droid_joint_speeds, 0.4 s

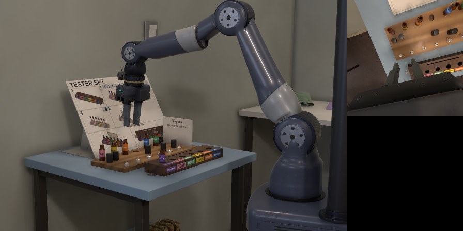R joints 6 36 67 -1 72 13, 588 -57 954, 10 -3 -100, -32 -95 0, 34. Torso joints 410. Base. Camera -87 1387 1240, 34 -93 -16, -94 -35 0

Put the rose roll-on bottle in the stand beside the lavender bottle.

[0.00, 0.69, -1.03, 0.01, 0.34, -0.04, 0.69, 0.000, 0.000, 0.000, 0.000]
